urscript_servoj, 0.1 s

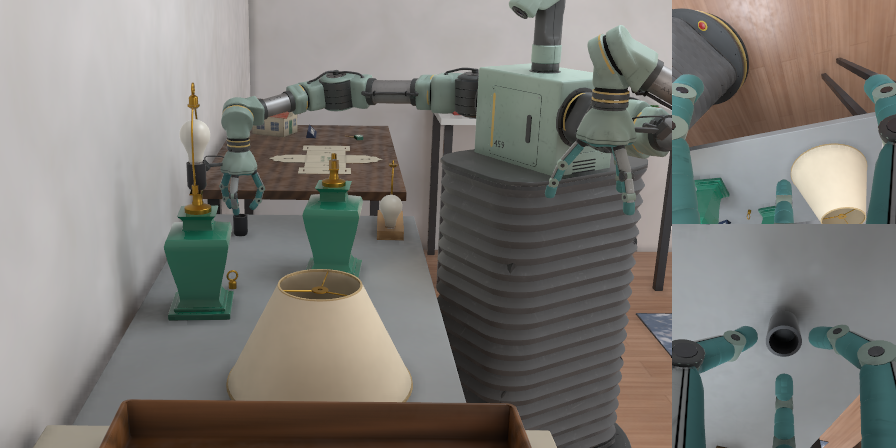R joints 87 57 -99 57 -114 95 -80, 541 -539 799, 0 -1 -100, -62 -78 0, 52, tips 0 -35 146, 29 17 147, -29 17 146. L joints 123 85 -87 122 -140 163 46, 289 437 1037, 0 0 -100, 22 97 0, 142, tips 0 82 147, 71 -41 147, -71 -41 147. Torso joints 276. Base. Camera 1379 1426 1421, -47 -83 -30, -87 50 1
servoj([1.5236, 0.9931, -1.7336, 0.9934, -1.9846, 1.6546, -1.3996]) # right
rq_move(161) # right
set_thumb([0.000, -0.035, 0.146]) # right
set_index([0.029, 0.017, 0.147]) # right
set_middle([-0.029, 0.017, 0.146]) # right
servoj([2.1383, 1.4908, -1.5175, 2.1314, -2.4521, 2.8417, 0.8075]) # left
rq_move(0) # left
set_thumb([0.000, 0.082, 0.147]) # left
set_index([0.071, -0.041, 0.147]) # left
set_middle([-0.071, -0.041, 0.147]) # left
set_torso([0.276])
set_base([0.000, 0.000, 0.0000])

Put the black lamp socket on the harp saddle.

servoj([1.4631, 0.9783, -1.7169, 0.9691, -1.9653, 1.5967, -1.3841]) # right
rq_move(184) # right
set_thumb([0.000, -0.027, 0.144]) # right
set_index([0.019, 0.011, 0.143]) # right
set_middle([-0.020, 0.011, 0.143]) # right
set_base([0.000, 0.000, 0.0001])
